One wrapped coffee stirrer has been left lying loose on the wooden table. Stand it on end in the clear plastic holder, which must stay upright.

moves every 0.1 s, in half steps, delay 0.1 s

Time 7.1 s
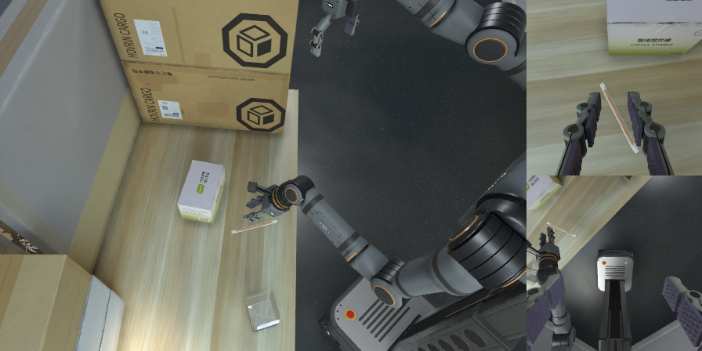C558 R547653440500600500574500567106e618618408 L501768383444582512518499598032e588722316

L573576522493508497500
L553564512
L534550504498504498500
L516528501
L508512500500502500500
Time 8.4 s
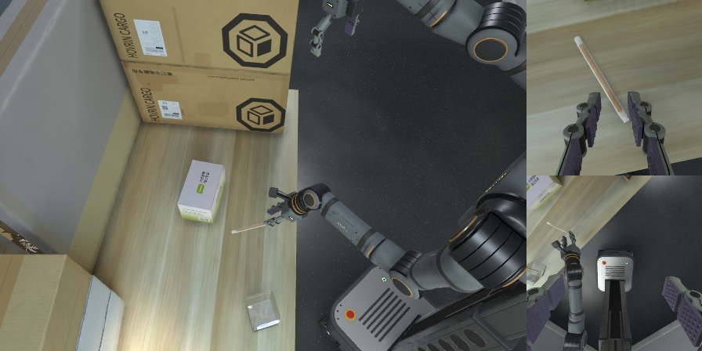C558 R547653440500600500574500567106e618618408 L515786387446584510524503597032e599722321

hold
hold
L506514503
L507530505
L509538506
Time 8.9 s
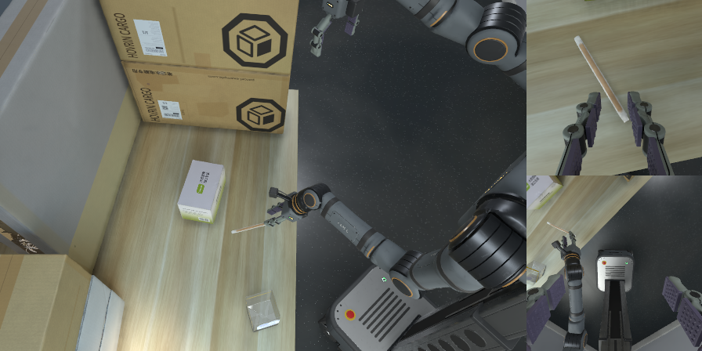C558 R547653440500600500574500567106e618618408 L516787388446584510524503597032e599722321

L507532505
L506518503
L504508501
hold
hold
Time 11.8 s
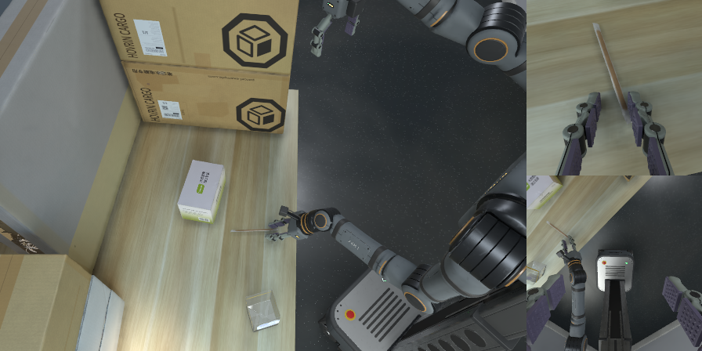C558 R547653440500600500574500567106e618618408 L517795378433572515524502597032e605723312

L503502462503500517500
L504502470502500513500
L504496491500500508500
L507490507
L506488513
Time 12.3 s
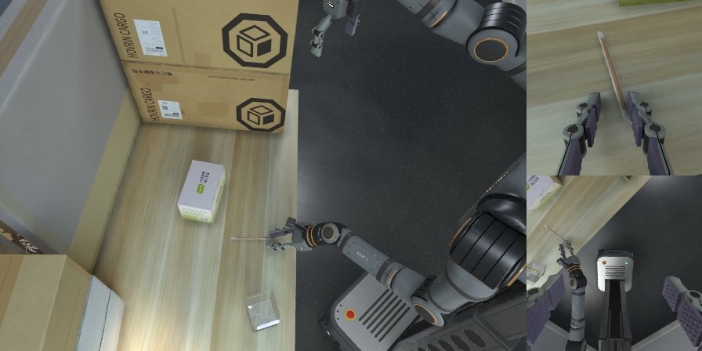C558 R547653440500600500574500567106e618618408 L518795371425564516524503597032e609723306

hold
hold
L502496500
hold
L502498500500498500500
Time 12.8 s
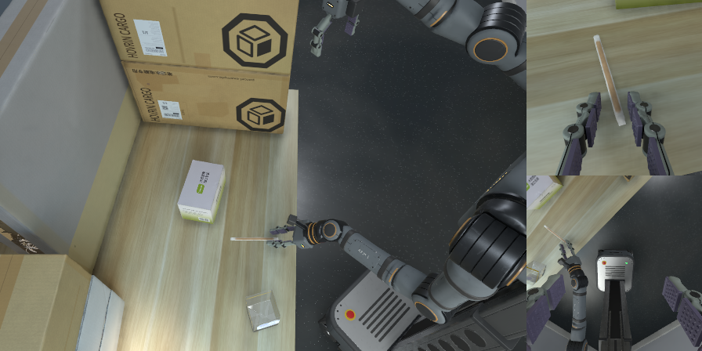C558 R547653440500600500574500567106e618618408 L518794373425564516524503597032e610723307

L502498502498486498500
L503500505499472494500
L505500507500462492500
L505502507499462494500
L503504505499472496500
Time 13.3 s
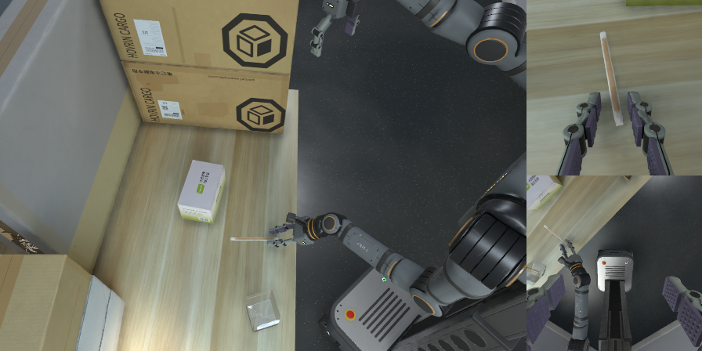C558 R547653440500600500574500567106e618618408 L518794373425566506511503599032e609723313

L502508502
L502510500
L502498498500500500500
hold
hold
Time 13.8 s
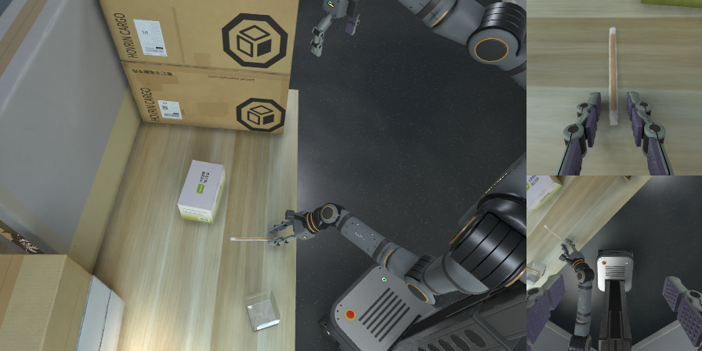C558 R547653440500600500574500567106e618618408 L519795374426567497499503600031e607723318

hold
hold
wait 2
L502504500
L502508500
L502510500
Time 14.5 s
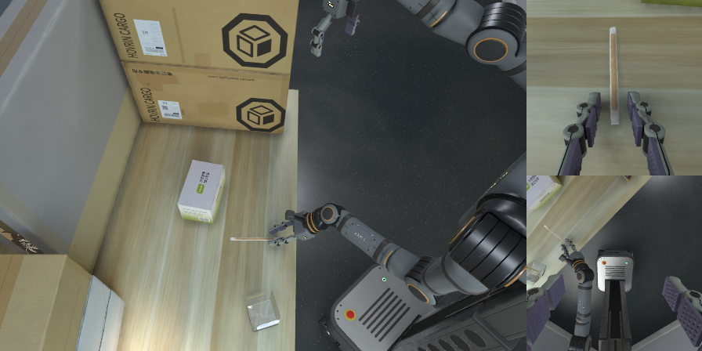C558 R547653440500600500574500567106e618618408 L519795374426567497499503600031e607723318

L502512498498500498468
hold
hold
hold
hold
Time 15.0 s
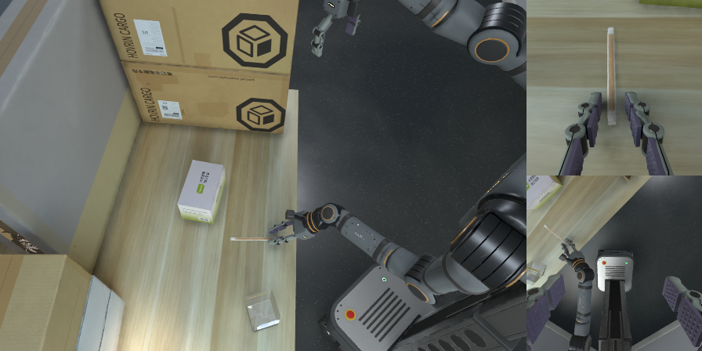C558 R547653440500600500574500567106e618619408 L519795375425567498499502600025e607723318

hold
hold
hold
L502506490
L502490490
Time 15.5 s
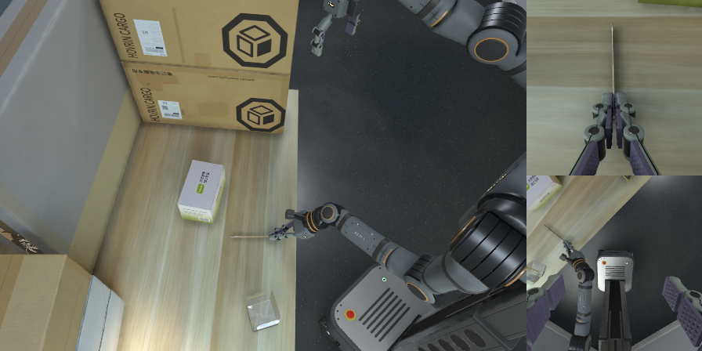C558 R547653440500600500574500567106e618618408 L519795375426567498499503600001e607723318

L502474490
L501472494
L502480500
hold
L504496501
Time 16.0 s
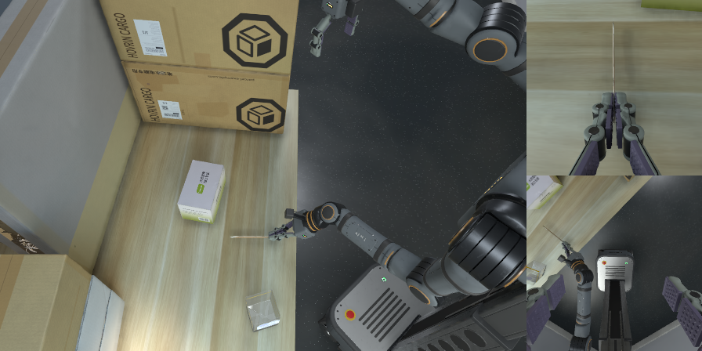C558 R547653440500600500574500567106e618618407 L519792374427568497499504600001e608723317

hold
L499496496502498500500
L491490482508488501500
L480480464515478505500
L470468443527462507500
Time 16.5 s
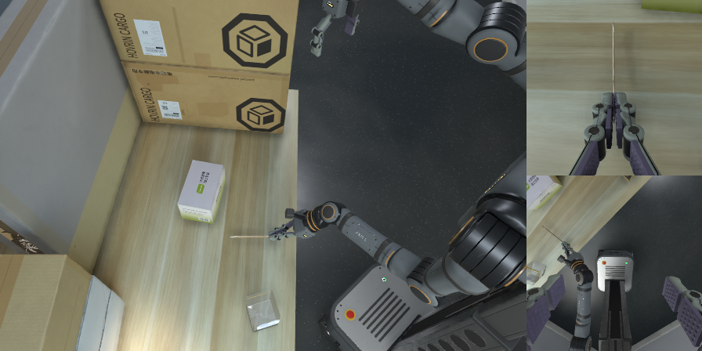C558 R547653440500600500574500567106e618618408 L518791373426567496497502600001e608723317

L461454426535452509500
L455440416545442510500
L456432410551438512500
L459424415554434514500
L466418420556434515500
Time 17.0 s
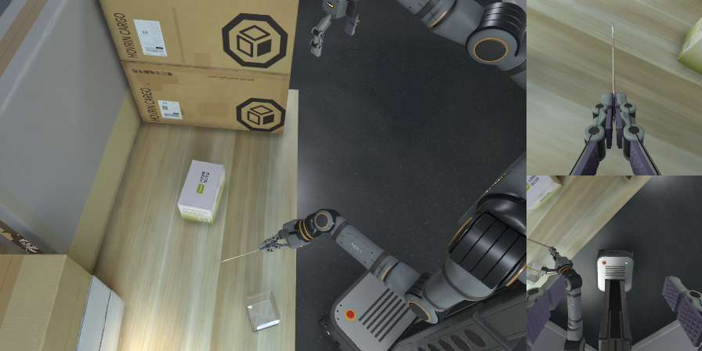C558 R547653440500600500574500567106e618618408 L510782358425565488464474590001e605723306

L475412428556436515500
L482410435558438515500
L489408441561440513500
L496406448563440514500
L506406456565442512500
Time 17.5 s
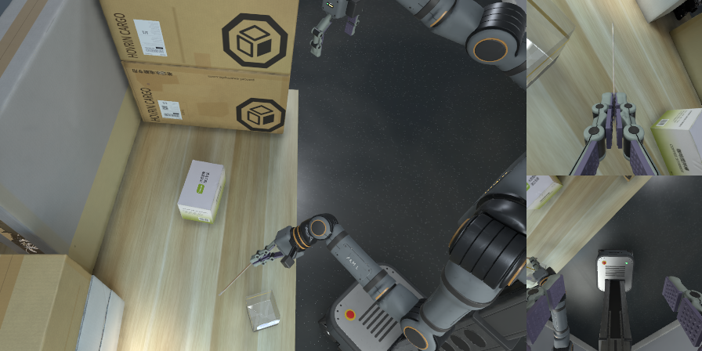C558 R547653440500600500574500567106e618618408 L504763342426564482436438545001e599721291

L517408465567442511500
L530412473568444509500
L542418481568444507500
L551430487562448504500
L556446492557454499500
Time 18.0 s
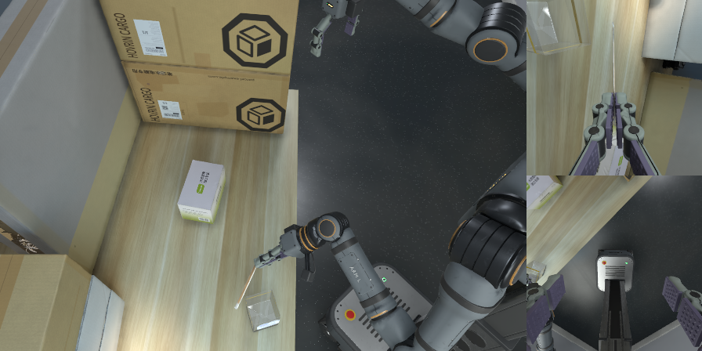C558 R547653440500600500574500567106e618618408 L508744335428567484435426481001e590714274

L552462496545464496500
L543476496533472496500
L529488497521482498500
hold
hold
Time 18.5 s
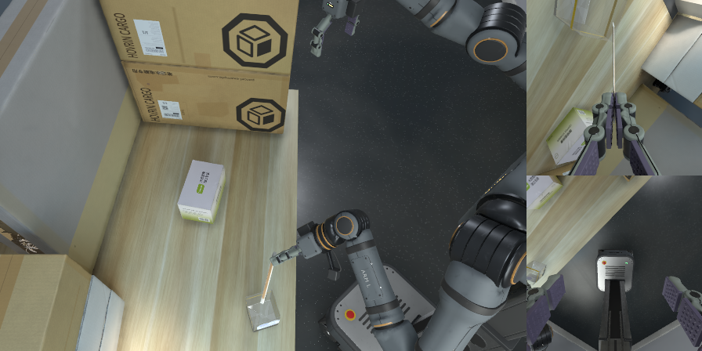C558 R547653440500600500574500567106e618618408 L518736334432572489445439442001e586709266

hold
L496506489506494501500
L488516479514484503500
L480528466522474502500
L475536459530466502500
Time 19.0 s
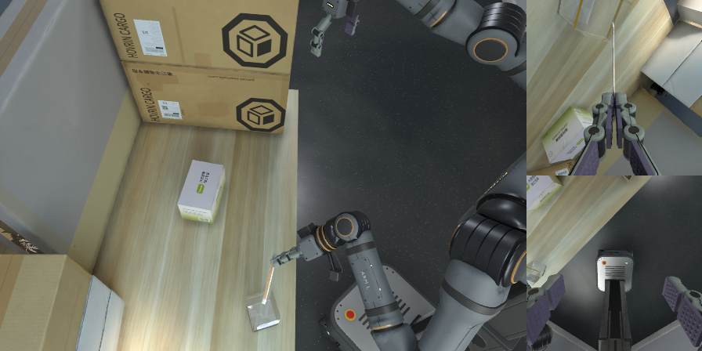C558 R547653440500600500574500567106e618618408 L518737333432572489448442437001e583706263

L478542455534462502500
L482546456536458503500
L487548461536458505500
L491550464534458504500
L494552466534458504500
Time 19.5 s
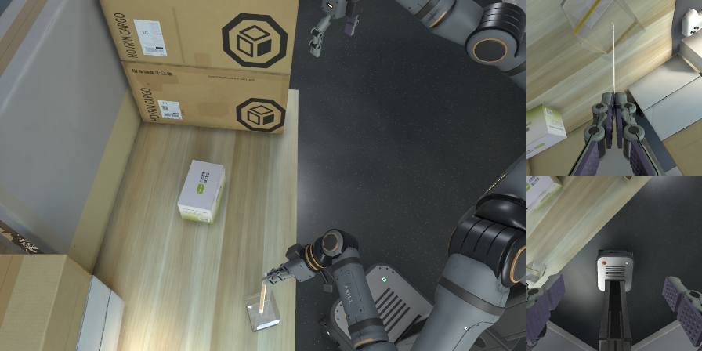C558 R547653440500600500574500567106e618618408 L512747324433574488471459414001e570689254

L496552467534460504500
L497550471532464504500
L500546478526470503500
L500538488516480503500
L503530496
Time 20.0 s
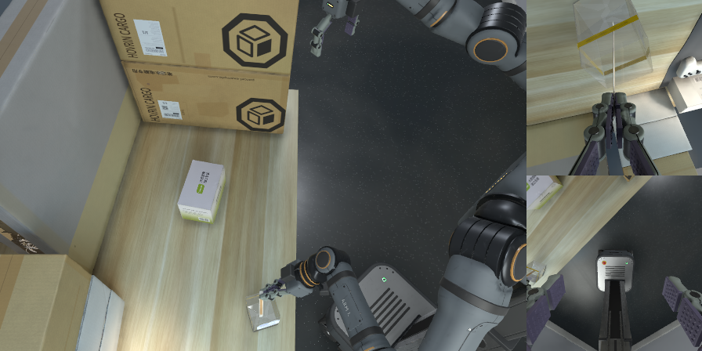C558 R547653440500600500574500567106e618618408 L511759317435575486499481402001e574691252

L502518500
L504508501
hold
hold
hold
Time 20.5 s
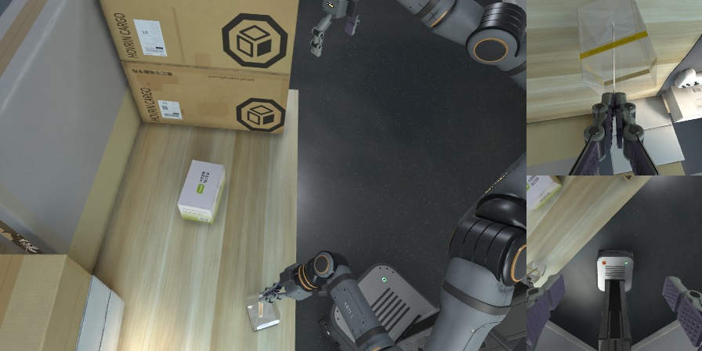C558 R547653440500600500574500567106e618618408 L511763317435574486503484401001e580696254

L502498498500500500526
hold
hold
L502498500
hold
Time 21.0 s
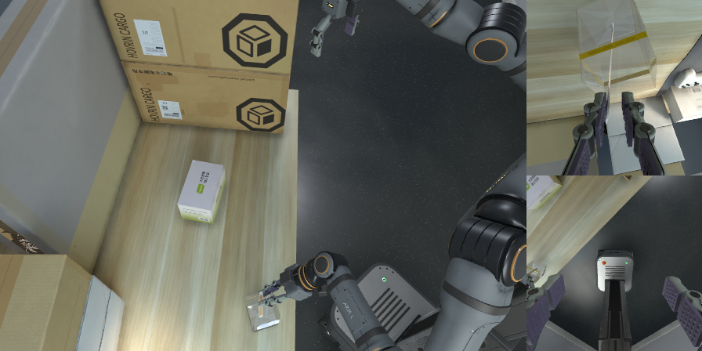C558 R547653440500600500574500567106e618619408 L511763317435574486503484401024e580696254

hold
L508490501500500500512
L516478503
L528458503500500500540
L540438505500500500540
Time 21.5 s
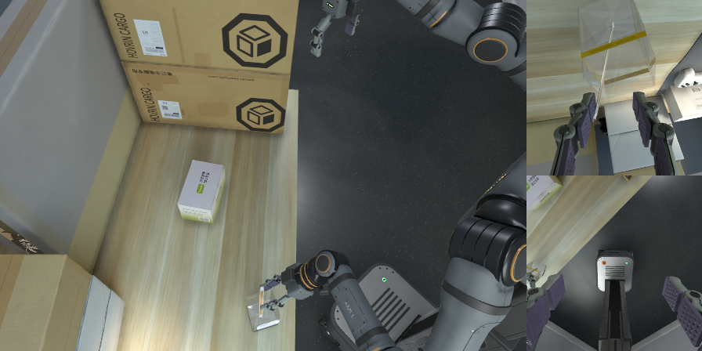C558 R547653440500600500574500567106e618618408 L512761317435575486503484401045e579695254

L547424509500500500540
L551418510500500500540
L547426509500500500533
L540438505
L528458503
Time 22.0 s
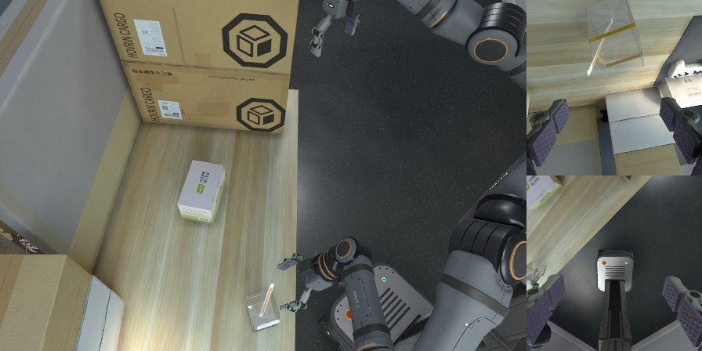C558 R547653440500600500574500567106e618618408 L522746319435574487503485401105e565679250

L516476501
hold
hold
hold
hold
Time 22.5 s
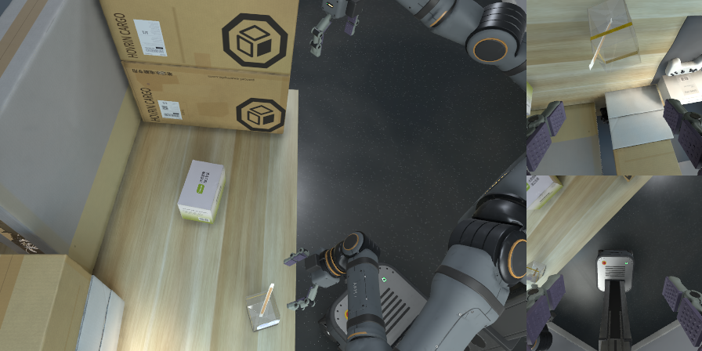C558 R547653440500600500574500567106e618618408 L524742320435575486503485401106e555669252

hold
hold
hold
hold
hold
